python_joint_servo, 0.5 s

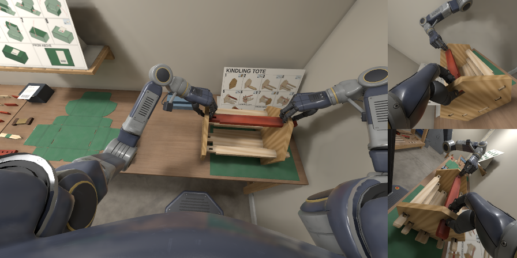R joints 69 66 -66 68 104 -103 -87, 441 -357 1128, 0 14 -99, 4 99 14, 12, tips 16 34 124, 26 61 125, 7 61 125, -10 42 56, -22 42 51. L joints 15 39 -38 89 69 -88 -51, 448 -26 1125, 0 -25 -97, 2 97 -25, 12, tips 15 -34 123, 23 -61 125, 8 -61 126, -10 -43 56, -22 -41 51. Torso joints 760. Base. Head 4 60. Camera 99 5 1605, 50 3 -87, 6 -100 0
right.servo_j([1.209, 1.147, -1.154, 1.189, 1.823, -1.796, -1.524])
right.gripper.move(0.012)
right.move_thumb(0.016, 0.034, 0.124)
right.move_index(0.026, 0.061, 0.125)
right.move_middle(0.007, 0.061, 0.125)
right.move_ring(-0.010, 0.042, 0.056)
right.move_little(-0.022, 0.042, 0.051)
left.servo_j([0.260, 0.682, -0.663, 1.553, 1.211, -1.544, -0.882])
left.gripper.move(0.012)
left.move_thumb(0.015, -0.034, 0.123)
left.move_index(0.023, -0.061, 0.125)
left.move_middle(0.008, -0.061, 0.126)
left.move_ring(-0.010, -0.043, 0.056)
left.move_little(-0.022, -0.041, 0.051)
torso.move(0.760)
base.move(0.000, 0.000, 0.000)
head.move(0.061, 1.048)

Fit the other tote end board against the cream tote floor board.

right.servo_j([1.210, 1.156, -1.177, 1.228, 1.813, -1.776, -1.488])
right.gripper.move(0.000)
right.move_thumb(0.019, 0.063, 0.111)
right.move_index(0.021, 0.043, 0.118)
right.move_middle(0.005, 0.045, 0.117)
right.move_ring(-0.010, 0.043, 0.056)
right.move_little(-0.021, 0.041, 0.052)
left.servo_j([0.259, 0.685, -0.661, 1.555, 1.216, -1.546, -0.878])
left.gripper.move(0.000)
left.move_thumb(0.018, -0.063, 0.110)
left.move_index(0.021, -0.046, 0.119)
left.move_middle(0.006, -0.045, 0.118)
left.move_little(-0.021, -0.041, 0.051)
torso.move(0.758)
head.move(0.058, 1.047)
